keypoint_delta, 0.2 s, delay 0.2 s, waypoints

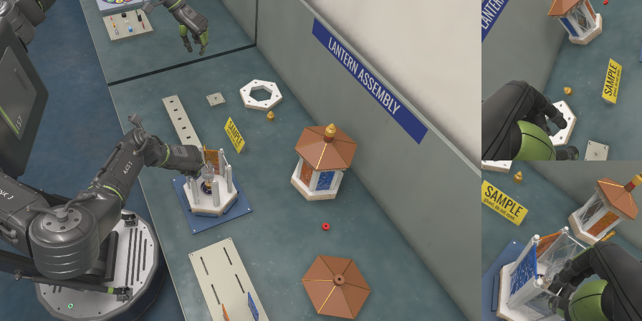R -144 813 582, 0 100 7, 92 -3 40, 0, tips 16 40 124, 24 53 125, 6 53 125, -10 43 56, -22 42 51. L -146 720 994, 0 100 0, -91 0 41, 12, tips 15 -27 125, 15 -66 125, 6 -43 74, -10 -40 66, -22 -39 59. Base. Camera 1731, 0 80 61, 100 0 0

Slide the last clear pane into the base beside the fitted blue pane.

R501496500490500495507500503t500493500i501508501m500508500r500500501l500500500 L500500500505500498496500501t500500500i500500500m500500500r500500500l500500499 B500500500
